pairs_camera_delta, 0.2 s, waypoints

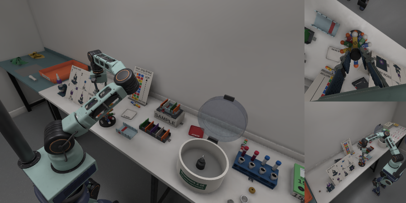R -333 -34 1118, -2 81 59, -98 9 -15, 30. Base. Camera 1687, 2 -81 -58

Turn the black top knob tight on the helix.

position x=+1 y=+0 z=+0 rotation rx=-0.5 ry=+18.0 rz=+12.9 grip=-8 | base forward=+0 left=+0 turn_left=+0.0
